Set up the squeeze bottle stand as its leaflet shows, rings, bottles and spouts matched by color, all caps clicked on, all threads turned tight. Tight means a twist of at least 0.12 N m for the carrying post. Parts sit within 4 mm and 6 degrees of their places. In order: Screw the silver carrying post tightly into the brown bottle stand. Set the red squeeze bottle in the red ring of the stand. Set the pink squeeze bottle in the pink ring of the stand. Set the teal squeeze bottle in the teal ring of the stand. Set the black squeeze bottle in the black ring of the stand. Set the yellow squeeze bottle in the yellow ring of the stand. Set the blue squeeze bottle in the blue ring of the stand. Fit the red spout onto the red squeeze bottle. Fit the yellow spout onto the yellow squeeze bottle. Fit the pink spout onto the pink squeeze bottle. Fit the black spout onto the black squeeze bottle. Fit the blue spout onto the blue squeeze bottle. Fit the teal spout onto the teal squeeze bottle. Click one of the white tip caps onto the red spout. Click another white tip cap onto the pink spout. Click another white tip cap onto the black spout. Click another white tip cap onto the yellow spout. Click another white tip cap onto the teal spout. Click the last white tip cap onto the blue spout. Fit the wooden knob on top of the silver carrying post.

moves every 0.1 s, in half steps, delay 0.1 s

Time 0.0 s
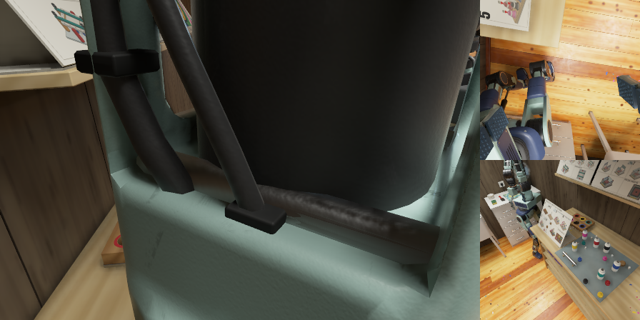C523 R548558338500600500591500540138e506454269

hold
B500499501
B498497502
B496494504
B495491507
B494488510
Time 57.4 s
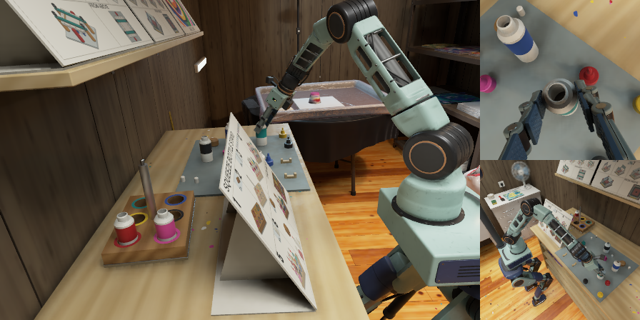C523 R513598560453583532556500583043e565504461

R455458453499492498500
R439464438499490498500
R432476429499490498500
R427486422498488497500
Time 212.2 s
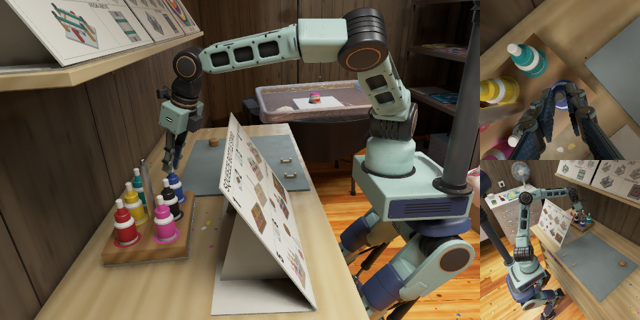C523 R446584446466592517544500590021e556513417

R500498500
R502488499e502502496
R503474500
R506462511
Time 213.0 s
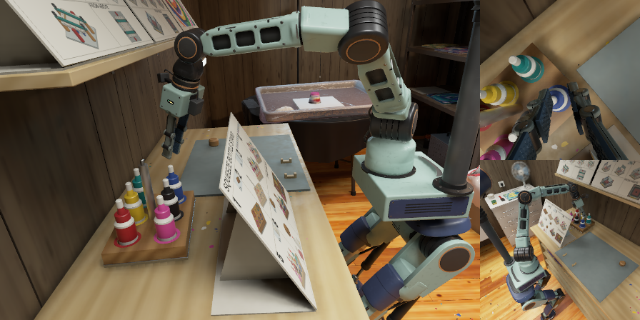C523 R448574453465592517543500590029e558508421

R505512604500492503500
R507518602501494504500
R510518603502494506500
R514522602502492506500
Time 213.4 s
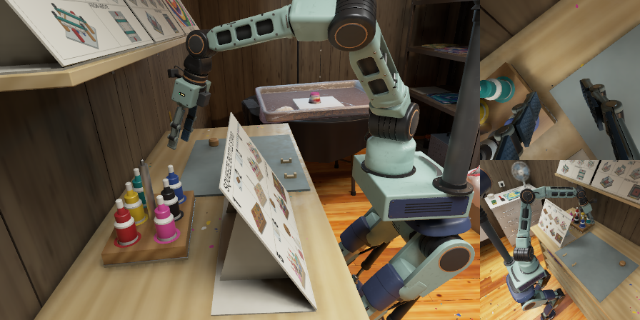C523 R449576476462592514538502593058e555503431

R519524601503492508500e496482548
R521526602503492508500e497484550
R522526599503492508500e496484555
R522526599503492508500e496484561
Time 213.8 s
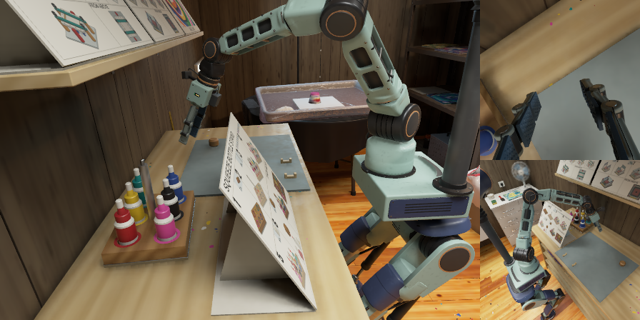C523 R452581498457589513532502595058e554499443

R523526600504492509500e494486565
R523526600503492510500e492492566
R522528599503492510500
R523528600504492509500
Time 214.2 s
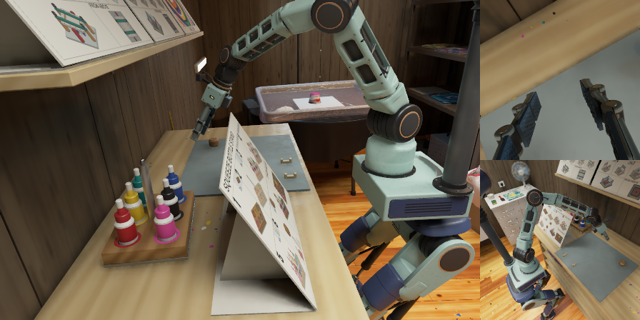C523 R457587520450586511525502597058e553496457

R525526599503490508500
R523526598503490508500e482514569
R523526598504492509500e479518568
R523526598503492510500e480522570
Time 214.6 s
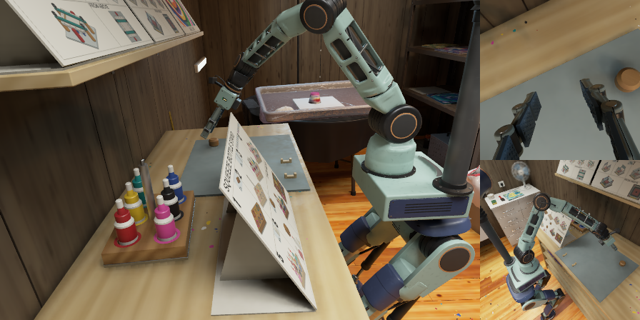C523 R462593542443582509518501598058e550498473

R523526593502492509500
R519522578503494508500
R514516559502496506500
R511510542502496503500
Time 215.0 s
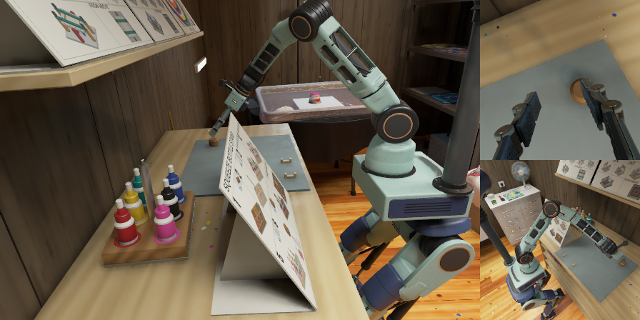C523 R467598562438578507513501599058e546503488

R505508526502498503500
R503504510501500502500
hold
hold
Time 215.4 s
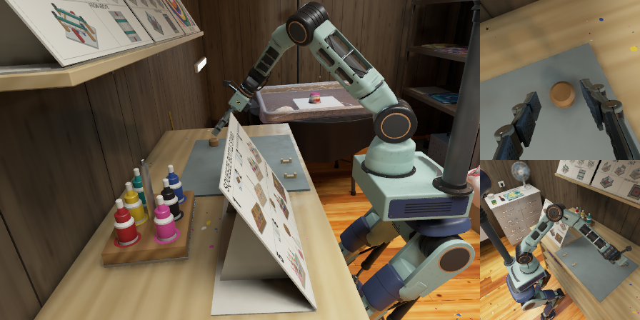C523 R468600569436576507511500599058e545505493

hold
R496514501
R490530500
R484544502
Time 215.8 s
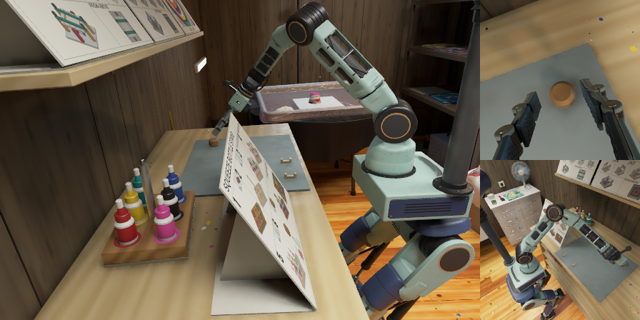C523 R468601569436576507511500599058e544506494

R482550503
R486542501
R491526502e485518504
hold
